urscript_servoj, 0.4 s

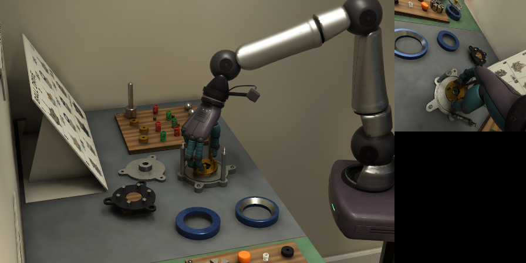R joints 23 14 33 99 19 50 -56, 496 121 36, -7 -9 -99, 57 81 -12, 49, tips 15 14 125, 24 78 125, 7 78 125, -10 41 58, -21 41 53. Torso joints 493. Base. Camera 454 1466 844, 4 -88 -48, -100 -6 3
servoj([0.3960, 0.2388, 0.5788, 1.7206, 0.3274, 0.8778, -0.9814])
rq_move(125)
set_thumb([0.015, 0.014, 0.125])
set_index([0.024, 0.078, 0.125])
set_middle([0.007, 0.078, 0.125])
set_ring([-0.010, 0.041, 0.058])
set_little([-0.021, 0.041, 0.053])
set_torso([0.493])
set_base([0.000, 0.000, 0.0000])

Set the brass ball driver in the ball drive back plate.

servoj([0.4357, 0.2246, 0.5907, 1.7582, 0.3916, 0.8473, -1.0512])
rq_move(165)
set_thumb([0.015, 0.021, 0.124])
set_index([0.024, 0.076, 0.125])
set_middle([0.006, 0.076, 0.125])
set_ring([-0.010, 0.041, 0.059])
